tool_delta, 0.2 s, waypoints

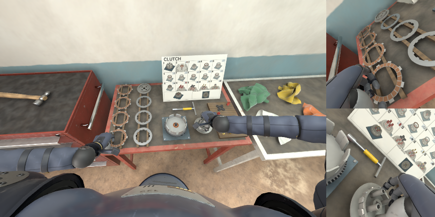R 247 632 335, 12 99 1, -6 0 100, 46, tips 15 6 124, 15 90 126, 6 44 64, -10 42 57, -22 41 52. L -272 632 206, 0 100 0, 7 0 -100, 15, tips 17 -26 106, 17 -68 107, 6 -43 74, -10 -40 66, -22 -39 60. Base. Camera 1474, 0 82 58, 100 0 0

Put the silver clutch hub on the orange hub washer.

R501499460500500500485t501529495i502470497m500501499r500501499l500501499 L500501500500500500501t500500500i500500500m500500500r500500500l500500500 B500500500
